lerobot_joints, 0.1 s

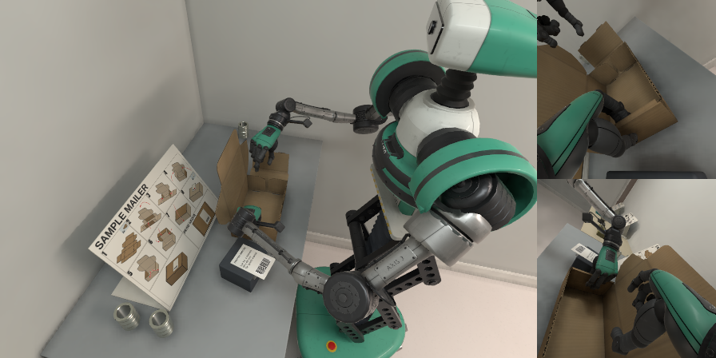R joints -2 37 1 117 79 -67 -45, 408 -177 191, 16 29 -94, 48 81 34, 44, tips 16 7 117, 16 89 120, 5 43 85, -10 40 66, -21 39 60. L joints 41 24 -60 78 81 -62 -63, 429 -9 53, 1 -7 -100, 10 99 -7, 5, tips 16 -33 124, 23 -53 123, 6 -53 123, -10 -44 55, -22 -42 51. Torso joints 412. Base. Camera 370 601 878, 2 -72 -69, -100 -4 2
{"right_j1.pos": -2.1, "right_j2.pos": 37.2, "right_j3.pos": 0.7, "right_j4.pos": 116.7, "right_j5.pos": 78.7, "right_j6.pos": -67.1, "right_j7.pos": -44.7, "right_grip.pos": 45, "right_thumb_x.pos": 16.1, "right_thumb_y.pos": 7.5, "right_thumb_z.pos": 117.3, "right_index_x.pos": 15.7, "right_index_y.pos": 88.9, "right_index_z.pos": 119.9, "right_middle_x.pos": 5.5, "right_middle_y.pos": 43.2, "right_middle_z.pos": 85.0, "right_ring_x.pos": -10.1, "right_ring_y.pos": 40.0, "right_ring_z.pos": 66.3, "right_little_x.pos": -21.4, "right_little_y.pos": 39.3, "right_little_z.pos": 59.9, "left_j1.pos": 41.1, "left_j2.pos": 23.8, "left_j3.pos": -59.7, "left_j4.pos": 78.2, "left_j5.pos": 81.0, "left_j6.pos": -61.8, "left_j7.pos": -62.8, "left_grip.pos": 5, "left_thumb_x.pos": 16.4, "left_thumb_y.pos": -32.9, "left_thumb_z.pos": 124.3, "left_index_x.pos": 22.6, "left_index_y.pos": -52.6, "left_index_z.pos": 123.2, "left_middle_x.pos": 6.4, "left_middle_y.pos": -53.1, "left_middle_z.pos": 122.9, "left_ring_x.pos": -10.0, "left_ring_y.pos": -43.8, "left_ring_z.pos": 55.1, "left_little_x.pos": -21.7, "left_little_y.pos": -42.0, "left_little_z.pos": 51.0, "t1.pos": 411.7, "forward.pos": 0.0, "left.pos": 0.0, "turn_left.pos": 0.0}

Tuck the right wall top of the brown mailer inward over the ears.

{"right_j1.pos": -1.6, "right_j2.pos": 37.1, "right_j3.pos": 0.4, "right_j4.pos": 116.1, "right_j5.pos": 78.8, "right_j6.pos": -67.2, "right_j7.pos": -44.8, "right_grip.pos": 93, "right_thumb_x.pos": 13.1, "right_thumb_y.pos": -10.5, "right_thumb_z.pos": 123.3, "right_index_x.pos": 22.7, "right_index_y.pos": 105.9, "right_index_z.pos": 123.9, "right_middle_x.pos": 5.5, "right_middle_y.pos": 97.2, "right_middle_z.pos": 125.0, "right_ring_x.pos": -10.2, "right_ring_y.pos": 40.0, "right_ring_z.pos": 65.4, "right_little_x.pos": -20.5, "right_little_y.pos": 38.8, "right_little_z.pos": 60.1, "left_j1.pos": 40.6, "left_j2.pos": 22.7, "left_j3.pos": -59.8, "left_j4.pos": 75.4, "left_j5.pos": 81.9, "left_j6.pos": -61.7, "left_j7.pos": -64.2, "left_grip.pos": 0, "left_thumb_x.pos": 17.7, "left_thumb_y.pos": -54.8, "left_thumb_z.pos": 116.5, "left_index_x.pos": 22.2, "left_index_y.pos": -50.4, "left_index_z.pos": 122.3, "left_middle_x.pos": 5.8, "left_middle_y.pos": -49.5, "left_middle_z.pos": 121.3, "left_ring_x.pos": -9.9, "left_ring_y.pos": -42.9, "left_ring_z.pos": 56.3, "left_little_x.pos": -21.7, "left_little_y.pos": -42.0, "left_little_z.pos": 50.9, "t1.pos": 411.2, "forward.pos": 0.0, "left.pos": 0.1, "turn_left.pos": 0.0}
